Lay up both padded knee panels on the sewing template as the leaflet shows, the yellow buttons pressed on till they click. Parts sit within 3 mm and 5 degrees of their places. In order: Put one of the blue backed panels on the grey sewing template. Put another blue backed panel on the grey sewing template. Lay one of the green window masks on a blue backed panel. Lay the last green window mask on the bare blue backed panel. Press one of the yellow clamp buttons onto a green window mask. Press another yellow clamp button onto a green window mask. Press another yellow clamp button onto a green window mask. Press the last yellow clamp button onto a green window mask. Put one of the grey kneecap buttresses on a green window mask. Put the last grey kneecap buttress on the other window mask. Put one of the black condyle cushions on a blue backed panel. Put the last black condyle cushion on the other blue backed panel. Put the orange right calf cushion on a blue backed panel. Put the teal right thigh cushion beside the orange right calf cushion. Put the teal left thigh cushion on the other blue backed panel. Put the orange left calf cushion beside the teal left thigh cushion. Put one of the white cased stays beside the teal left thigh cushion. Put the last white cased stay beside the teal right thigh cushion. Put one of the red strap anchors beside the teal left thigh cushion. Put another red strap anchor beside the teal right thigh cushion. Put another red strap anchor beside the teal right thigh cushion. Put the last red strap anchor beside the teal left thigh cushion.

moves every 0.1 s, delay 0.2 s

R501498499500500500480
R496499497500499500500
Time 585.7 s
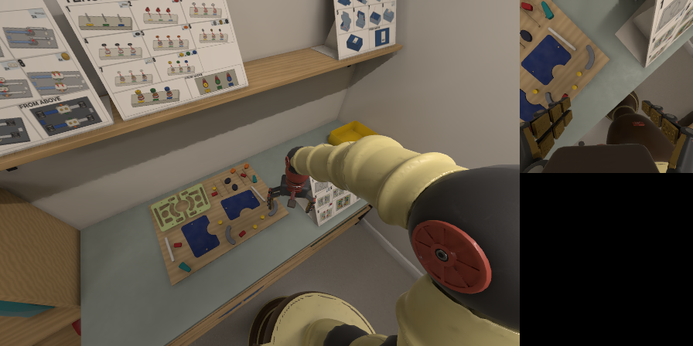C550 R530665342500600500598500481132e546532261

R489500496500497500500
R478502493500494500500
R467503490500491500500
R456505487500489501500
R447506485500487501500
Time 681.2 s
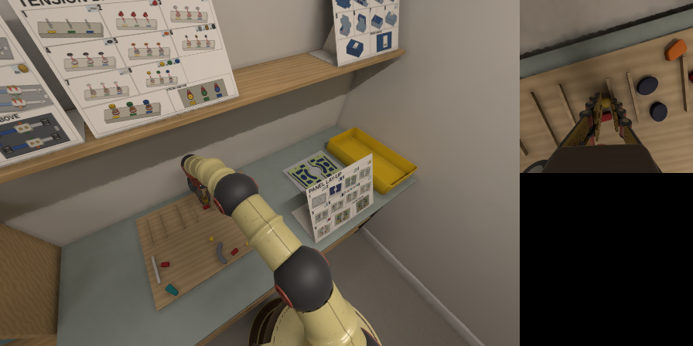C550 R428713383500600499594501533018e488596311

R520478502500502500500
R532478504500504500500
R544480507499506500500
R553482509500508499500
R560485509500508499500
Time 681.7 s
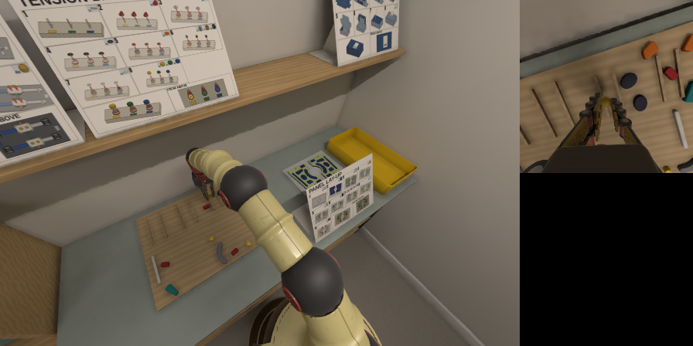C550 R438704385499600500596501529018e494587310

R562487510500509499500
R563490510499509499500
R563491510500510499500
R564493510500510499500
R564493510500510499500
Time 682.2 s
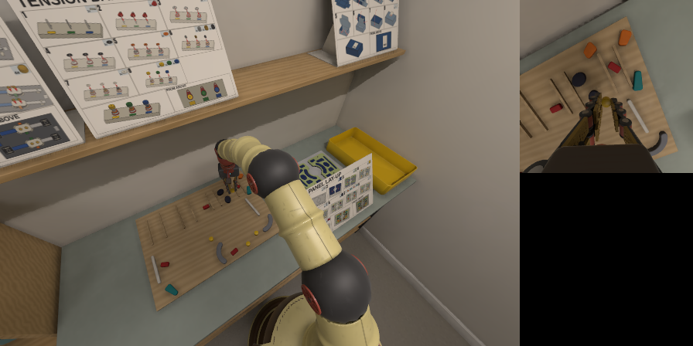C550 R468698391499600500599501514018e509576311

R564494510500510500500
R564495510500510500500
R564497510500510499500
R564497510500511499500
R564498510500511499500
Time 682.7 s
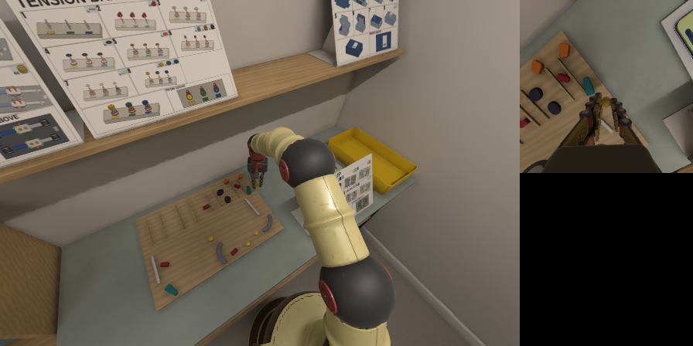C550 R501696396499600500600501495018e526570312

R564499510500510499500
R564500510500510499500
R564501510500510499500
R564502510500510499500
R563504510501510499500
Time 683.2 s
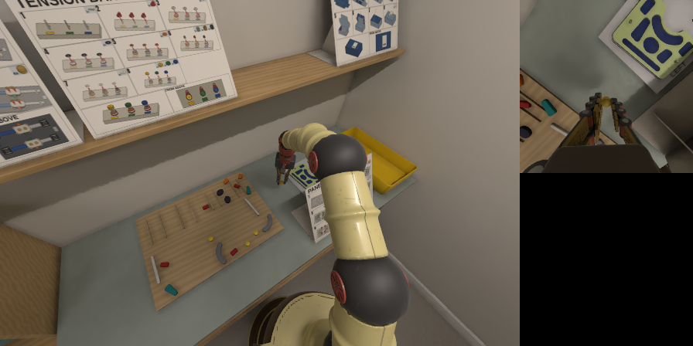C550 R537697403499600499597501475018e545570316

R563505510501510499500
R560507509501510499500
R556508509500509499500
R547510507500507499500
R537511506501505499500
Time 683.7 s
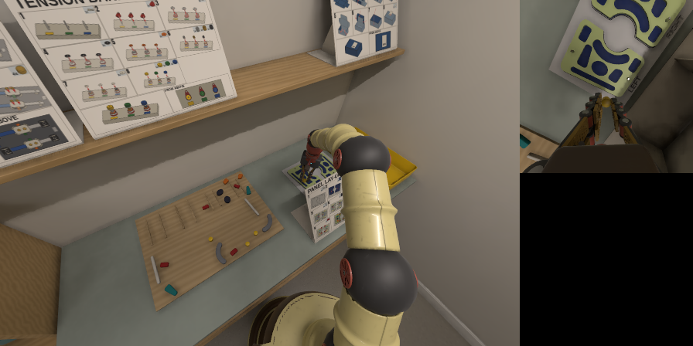C550 R565700408499600500591501459018e557574320

R525511503501504499500
R514510500
R506506500
R502502499
hold
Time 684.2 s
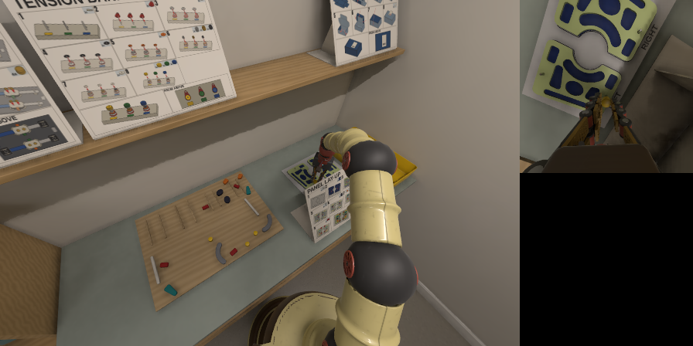C550 R580707411500600500588500453018e565581323

hold
hold
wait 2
R500499500
hold
hold
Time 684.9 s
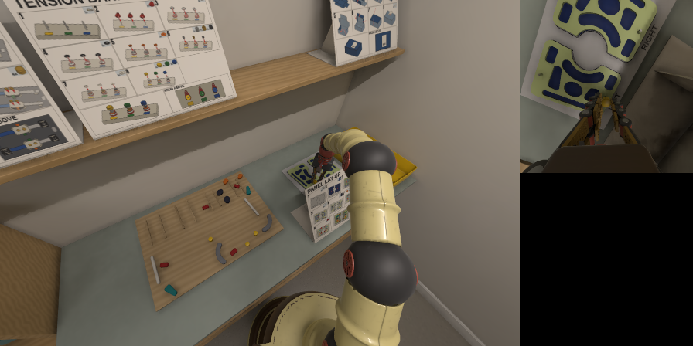C550 R580707411500600500588500453018e565581324

hold
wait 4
R500501499501500501500
R500504499
R501507498
R501507498
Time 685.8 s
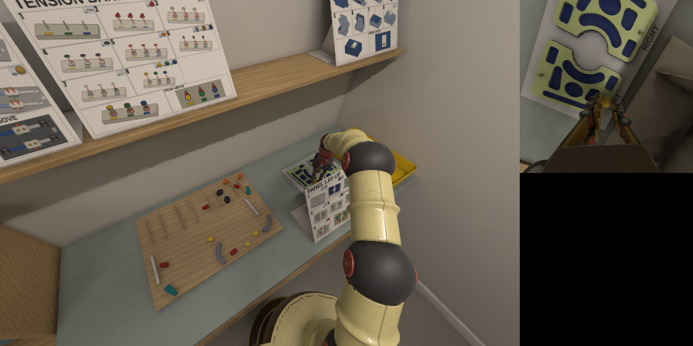C550 R580708411500600500588501453018e566582324

R501505499
R500503499
hold
hold
hold
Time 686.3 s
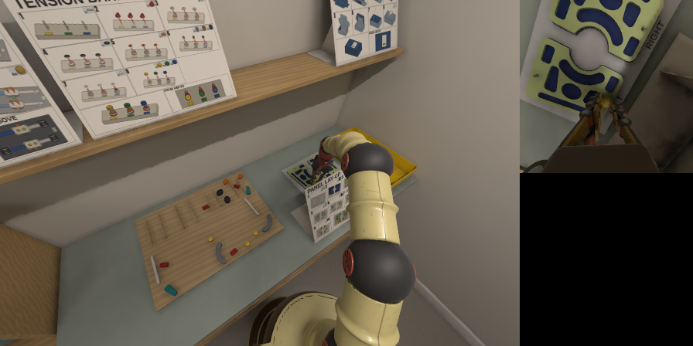C550 R580711411499600500588501453018e566583325

R501500498
R501502498
R501504499
R501505499
R500506499
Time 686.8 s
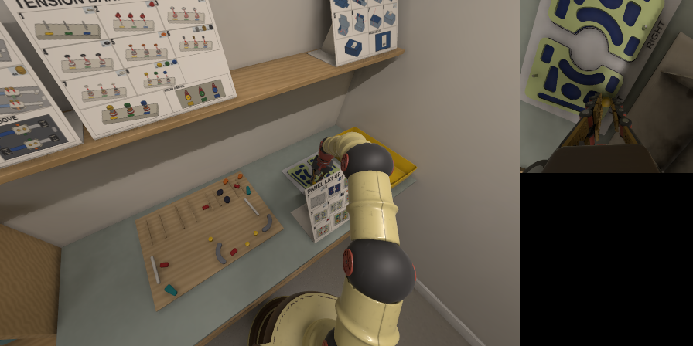C550 R580712412499600501588501453018e566584325

hold
R500505498
hold
R500502498
R501499498
R501497498
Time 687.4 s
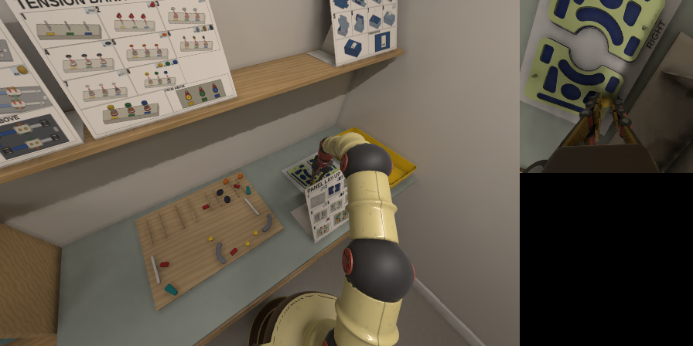C550 R580712412499600501588501453018e566585326

R500496498
hold
hold
hold
R501495498500500500511
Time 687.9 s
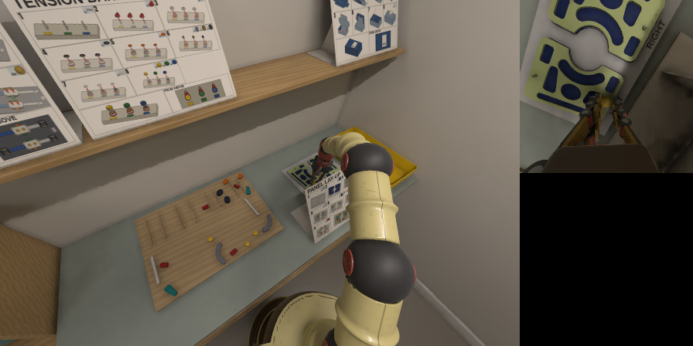C550 R579712411500600501588501453018e566584324

hold
hold
hold
hold
hold
R500498500
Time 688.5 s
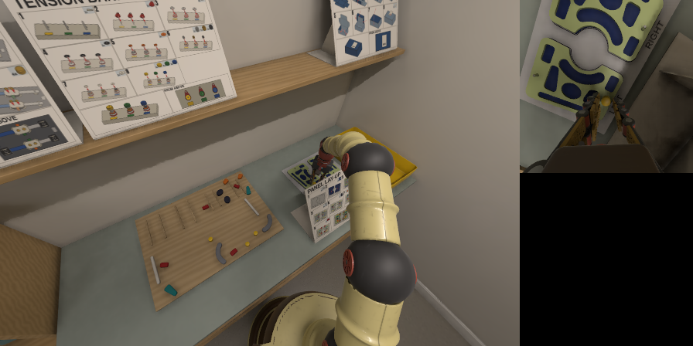C550 R580711411500600501588501453029e566583325

R500494499
R500489499
R501484499
R497479497
R489475495500499500500
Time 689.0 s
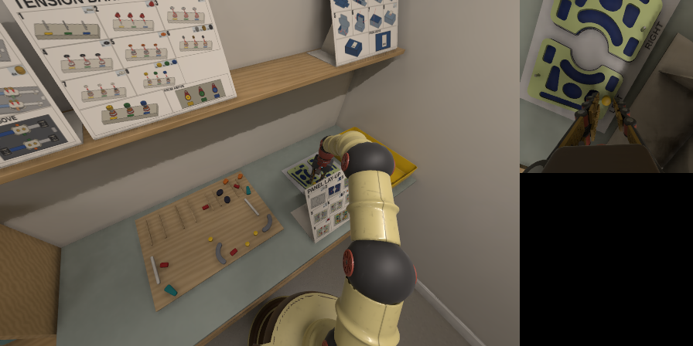C550 R580710411500600501588501453029e566582324

R477472491500497500500
R465473486500495500500
R454475481500493500500
R447479477499492500500
R444482475499491501500
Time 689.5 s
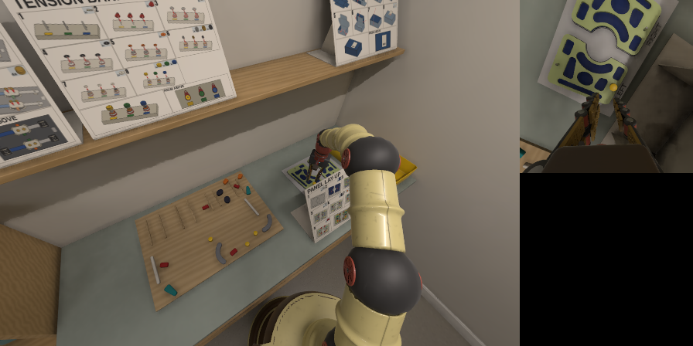C550 R571698408500600501590501456029e560573318

R443486473499491501500
R444487471499491501500
R444489469499490500500
R445491468500490500500
R445492467500490501500
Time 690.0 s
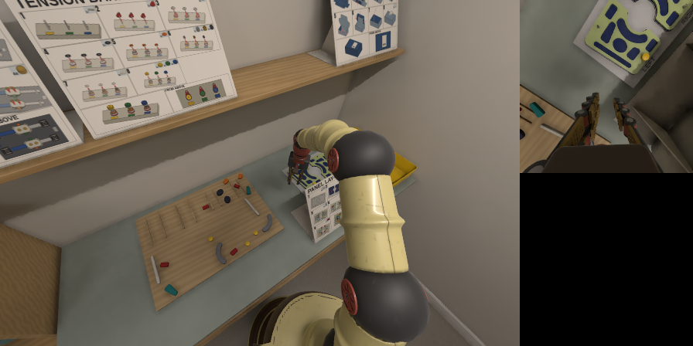C550 R542689395500600501596500471029e547561308

R446492465499490501500
R447494464499489501500
R448495463499489501500
R449495461499489501500
R449496460499489501500
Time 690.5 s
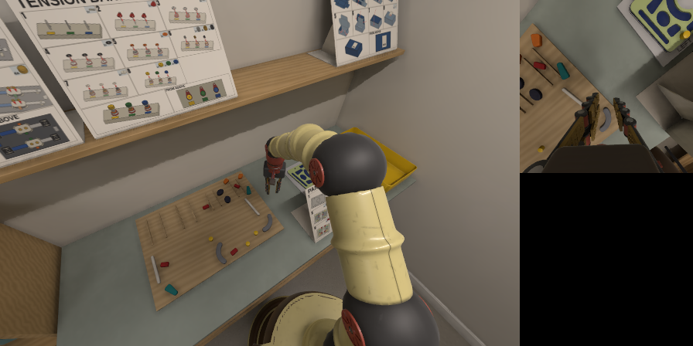C550 R511686377500600501600500491029e533553294

R450497458499489501500
R452498457499488501500
R453499456499488500500
R454500455500488501500
R455501454500487501500
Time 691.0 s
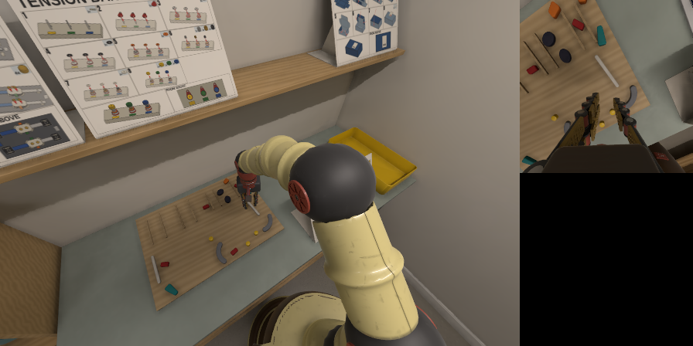C550 R488685358500600501600500510029e525550285

R456501453499487501500
R458502451499487500500
R459504450499487501500
R460505449499487501500
R463506451499488501500
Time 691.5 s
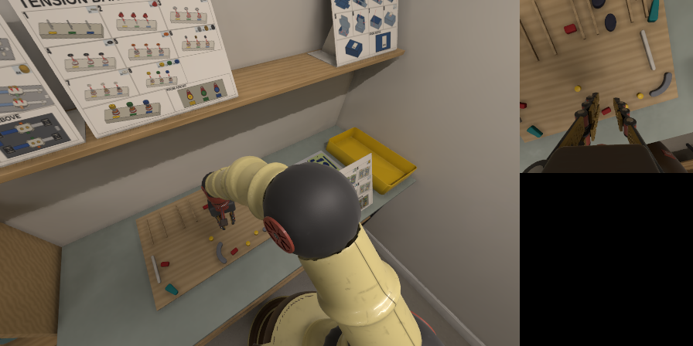C550 R464686334501600501595499532029e516548275

R466508455499488501500
R472509461499490501500
R479510469499492501500
R486510478499494501500
R492511486
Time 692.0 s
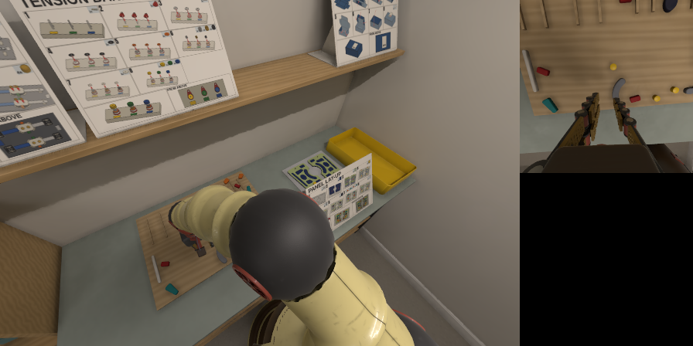C550 R446690311501600501586499551029e508549267

R497508493
hold
R501498499500499501500
hold
R501498498500500500500
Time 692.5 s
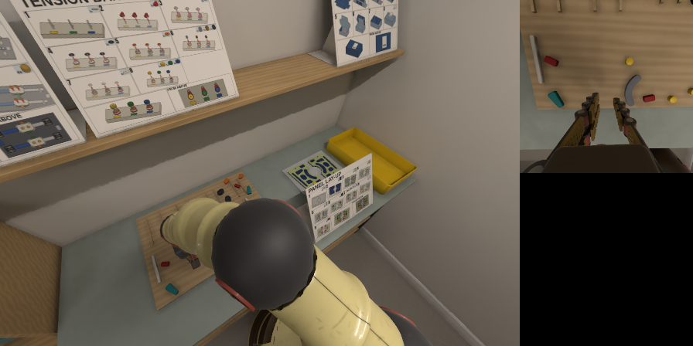C550 R442695305500600500583500556029e504551265

R500499499 B502498500
B509490500
B518479500
B528469500
B535461500
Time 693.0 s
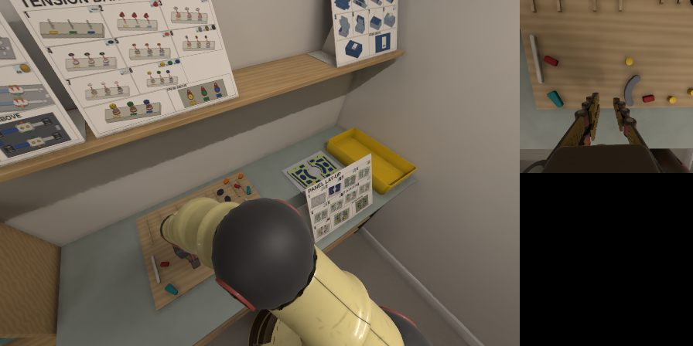C550 R443695305501600500583499556029e508551268

B540456500
B541454500
B540455500
B537459500
B531466500
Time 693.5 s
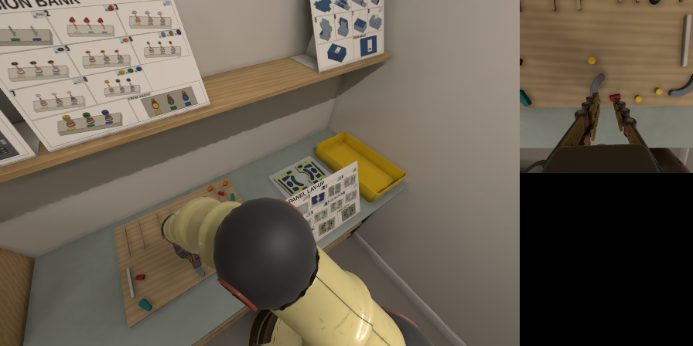C550 R442695305500600500583500556029e506551267

B523475500
B513485500
hold
hold
hold
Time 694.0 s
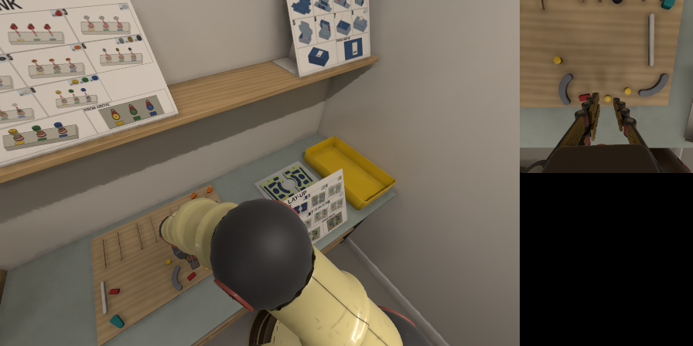C550 R440695304500600500583500556029e501552264

hold
hold
R503505499
R501513497
R501522496
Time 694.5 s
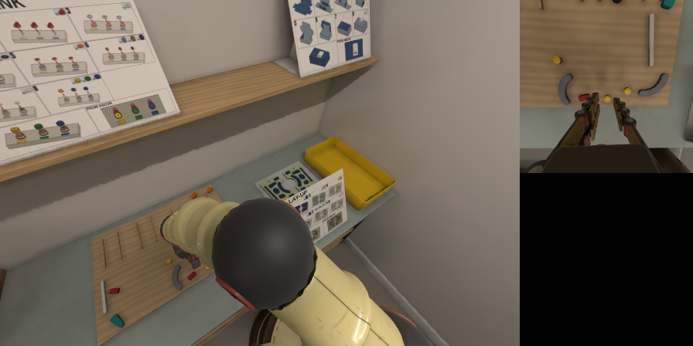C550 R442695305500600500583500556029e503552266

R501524497
R502521498
R501512499
R501505499
hold
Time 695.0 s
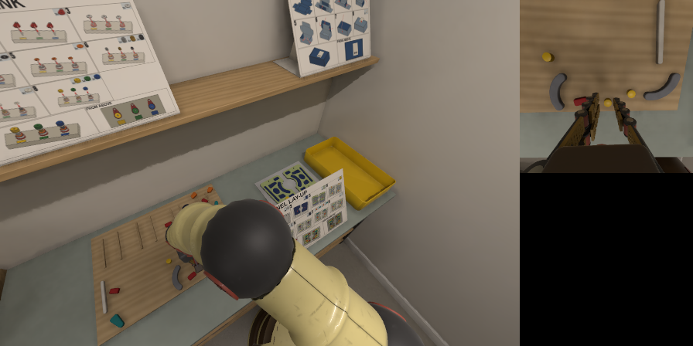C550 R442706304500600500583500556029e499556268

R501498499
hold
hold
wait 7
R506502495500499501500
R510505490
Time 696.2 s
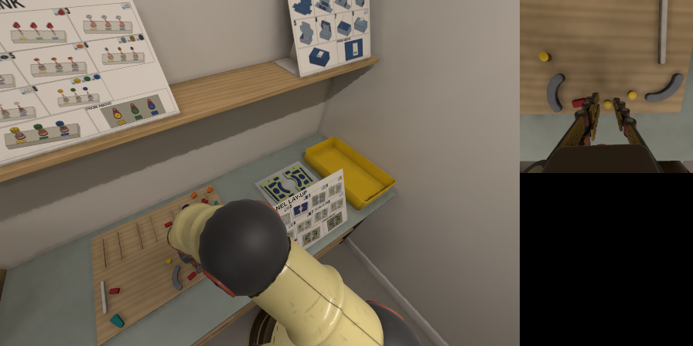C550 R442707304500600500583500556029e498557269

R510507490
R506507493
R503508496
R502509498
R501508499
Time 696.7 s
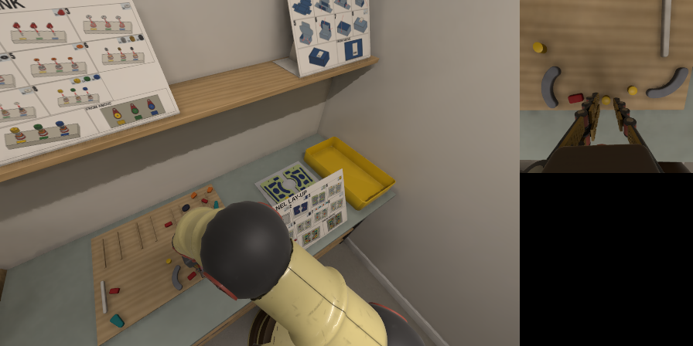C550 R445711301499600500582501557029e498558268

R501505499
R501502499
R501501499
hold
hold
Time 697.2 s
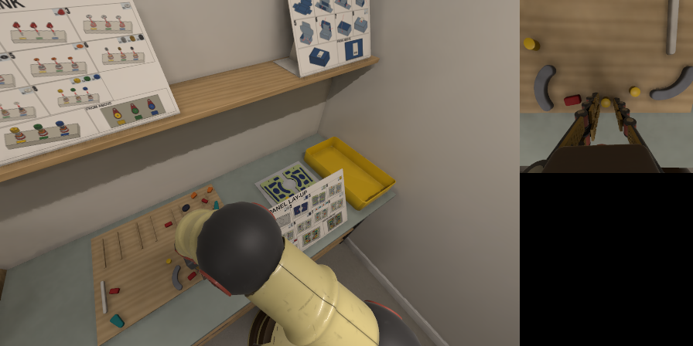C550 R445715301499600500582501557029e497560269

hold
hold
hold
R501498498500500500480
hold
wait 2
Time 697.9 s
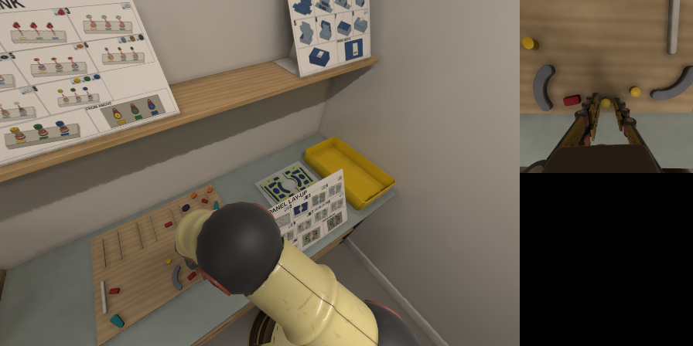C550 R446715301499600500582501557029e497560270

hold
hold
hold
hold
hold
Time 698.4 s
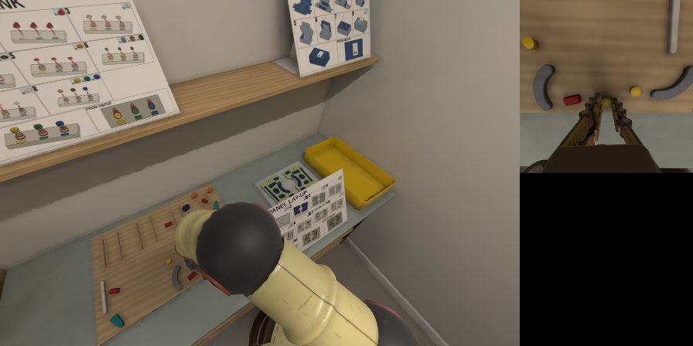C550 R446715301499600500582501557018e497560270

hold
R501496499
R501493499
R501489500
R501486501500501500500
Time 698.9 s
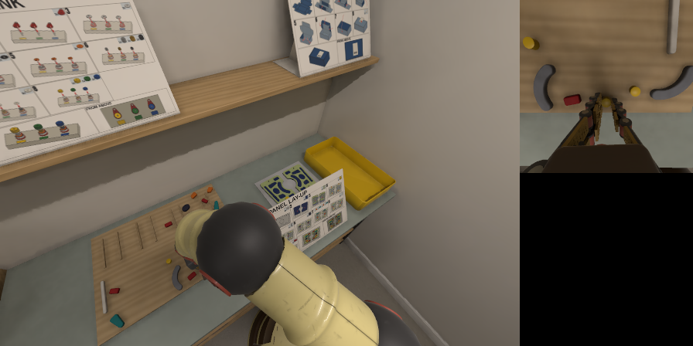C550 R446714301499600500582501557018e497560269

R504483508500502500500
R509481518500504500500
R514480530500507500500
R519482540500510500500
R524485547500511500500
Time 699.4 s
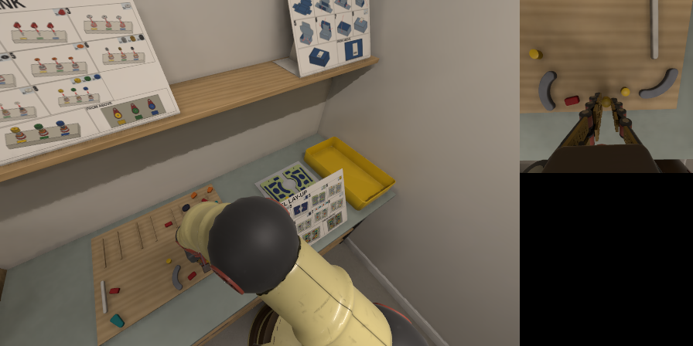C550 R448707306499600500585501553018e501556270

R528487552500512499500
R531488555501513499500
R534490555501513499500
R537492553501513499500
R539493552501513499500
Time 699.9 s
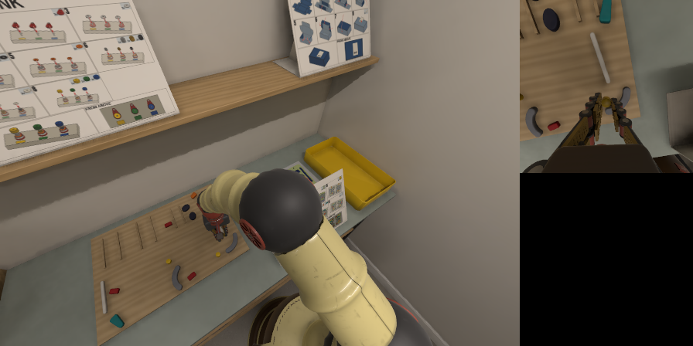C550 R461700332499600499594502534018e509555279

R540494550501513500500
R543495549501512500500
R545496547501512499500
R547496545501512499500
R549498542501512499500
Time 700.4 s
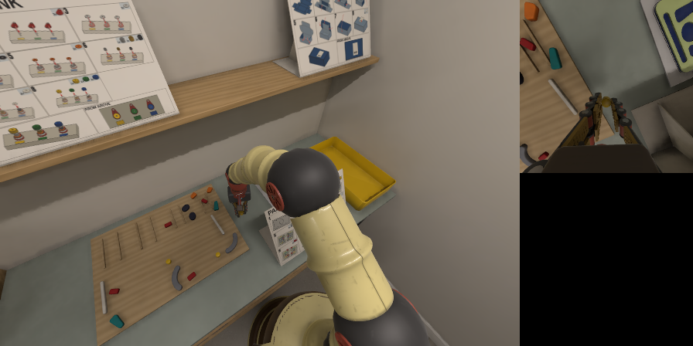C550 R484698362498600499599502510018e521558294

R551499540501512499500
R553499538501511499500
R555499536501511499500
R557500534501511499500
R558501531501511499500
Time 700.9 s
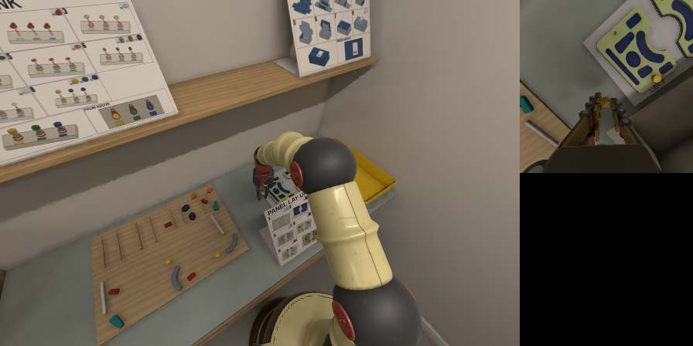C550 R510698383498600499599502489018e532562305

R559503529501511499500
R559503526501511499500
R560505523501510500500
R562506521501510500500
R560507519501510499500
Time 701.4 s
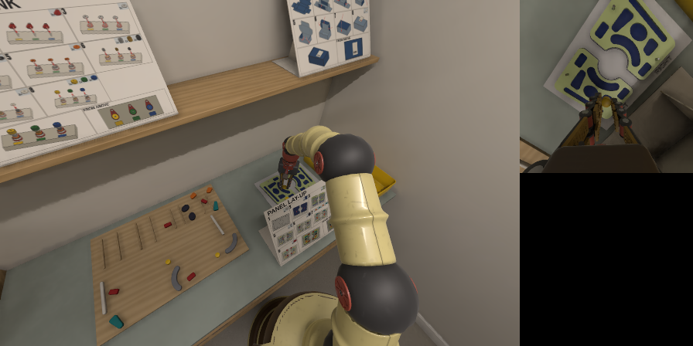C550 R537699397498600499596501471018e543567312

R555508515501509499500
R546510511500508499500
R537511508500506499500
R526511505501504499500
R515510502
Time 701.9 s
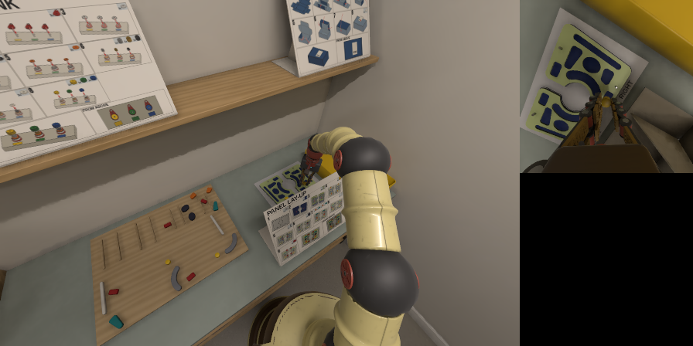C550 R564705406498600499590502456018e557575319

R507506500501501499500
R503502499
hold
hold
hold
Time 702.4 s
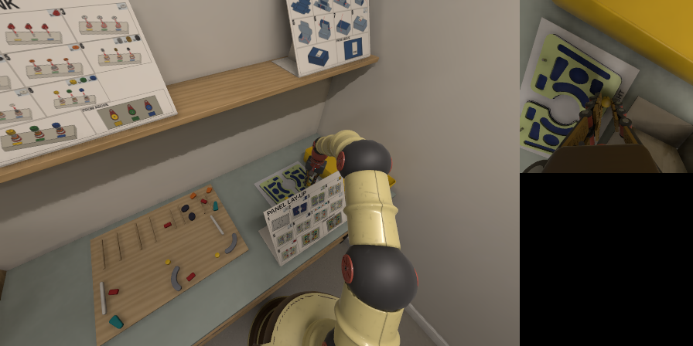C550 R570709407499600500589501454018e561579322

hold
R500498499500500501500
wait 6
R502500499500500499500
R503502500
R502505500500500499500
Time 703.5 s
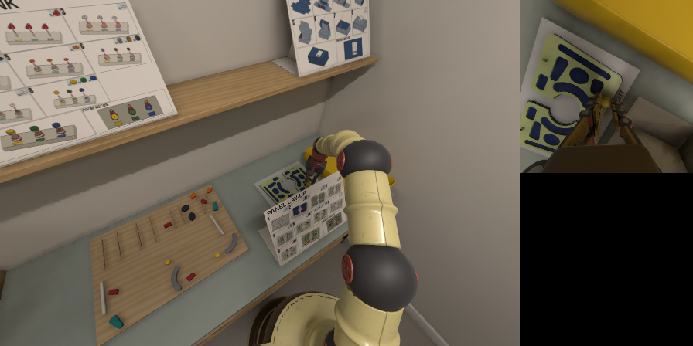C550 R570709407498600500589501454018e561579322

R501506499
R501505498
R501503498
R501501498
hold
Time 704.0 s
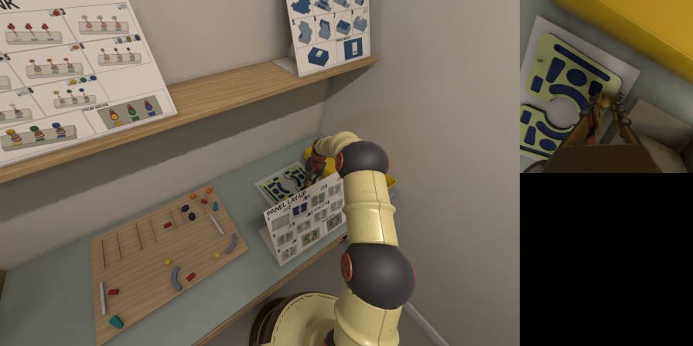C550 R570712408500600500589500454018e561581323

R501499499
hold
hold
R501500499
R501502499
R501504499
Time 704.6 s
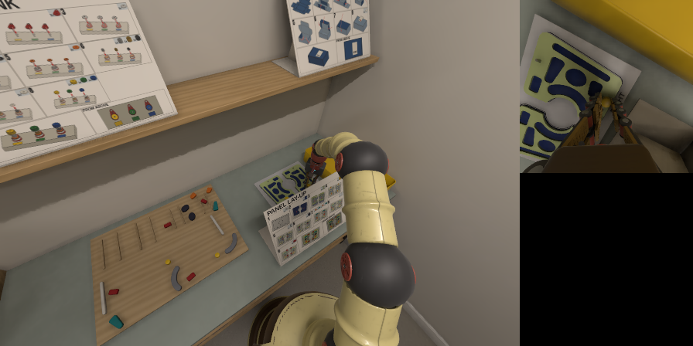C550 R571712408500600500589500454018e561581323

R501506499
R501506498
R501506498
hold
hold
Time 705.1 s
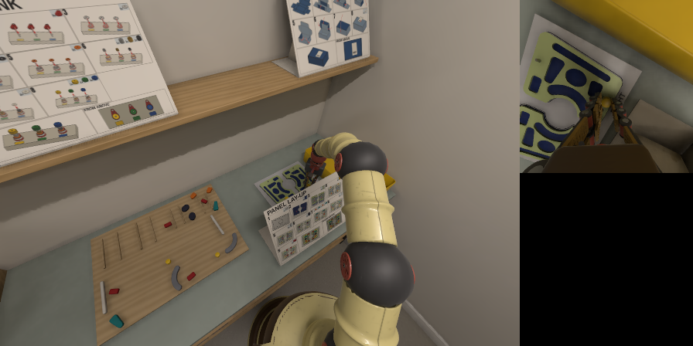C550 R571713409500600501589500454018e561582325

R501503498
R501500498
R501498498
R501497498
R501496498
hold
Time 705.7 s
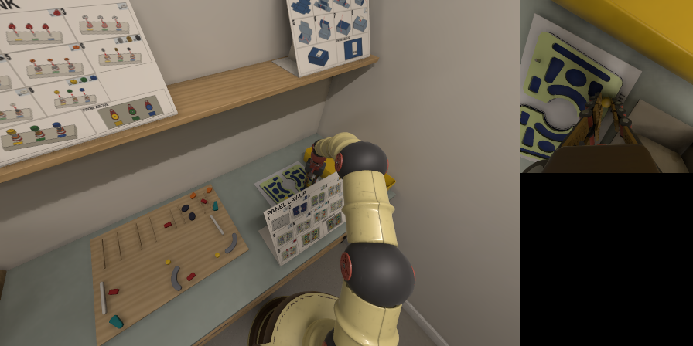C550 R571713408500600500589500454018e561581324

hold
R501496499500500500511
hold
hold
hold
hold
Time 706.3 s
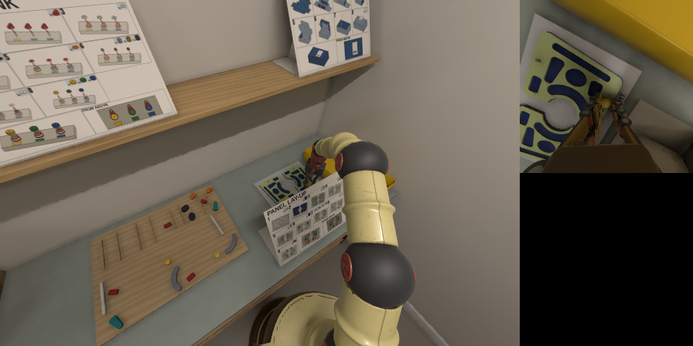C550 R570713407500600500589500454018e561581323

hold
hold
hold
R501497498
R501494498
